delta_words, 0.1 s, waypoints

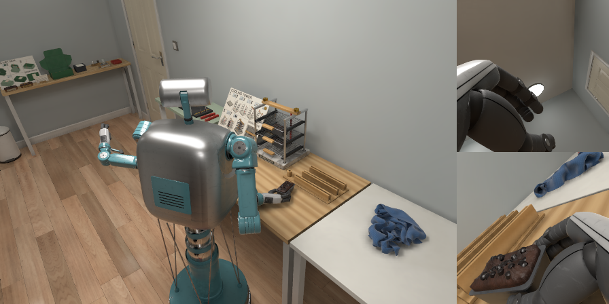R 204 1067 1302, 60 26 76, 78 0 -62, 45, tips 15 16 124, 21 77 125, 4 74 125. L -787 836 1696, -20 18 96, 9 98 -16, 28, tips 15 -25 124, 21 -68 125, 4 -68 125. Base. Camera 1871, -4 52 85, 100 8 0

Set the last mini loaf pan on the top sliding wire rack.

R up 42 near 1 tipaway 0 close 14t503531492i500479496m500489498 L right 0 open 1t500500500i500499500 B500500500
